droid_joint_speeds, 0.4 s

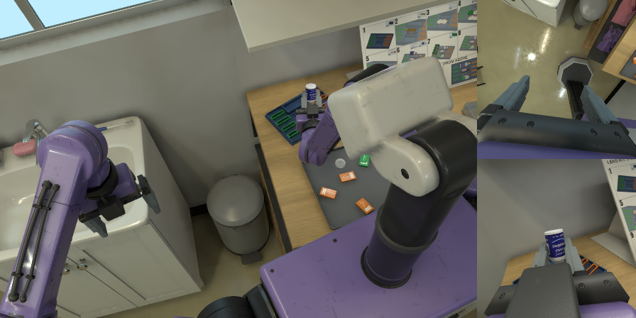R joints 108 -12 8 90 -111 -92 -167, 656 -223 928, 89 -45 -3, -45 -89 0, 31. L joints 159 80 60 120 9 -158 -67, 340 341 1205, 0 0 -100, 0 -100 0, 94. Torso joints 768. Base. Camera -71 197 1827, 56 -12 -82, -39 -91 -14

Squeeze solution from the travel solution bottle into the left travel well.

[0.00, 0.00, 0.00, 0.00, 0.00, 0.00, 0.00, 0.99, 0.00, 0.00, 0.00, 0.00, 0.00, 0.00, 0.00, 0.00, 0.000, 0.000, 0.000, 0.000]
